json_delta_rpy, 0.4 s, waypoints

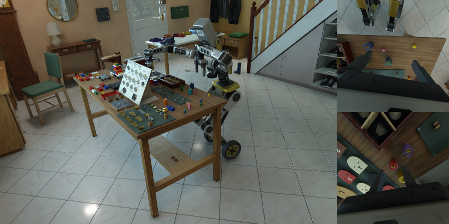R 528 -282 896, -1 1 -100, 31 95 0, 46. L 240 160 971, 0 0 -100, 0 100 0, 110. Base. Camera 1158 1874 1609, -30 -84 -45, -92 37 -8

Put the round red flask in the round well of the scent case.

{"right": {"position": {"x": 3.6, "y": -0.1, "z": -49.8}, "rotation": {"roll": -0.2, "pitch": -0.7, "yaw": -1.0}}, "left": {"position": {"x": 0.0, "y": 0.1, "z": -0.1}}, "base": {"forward": -0.1, "left": 0.0, "turn_left": 0.0}}
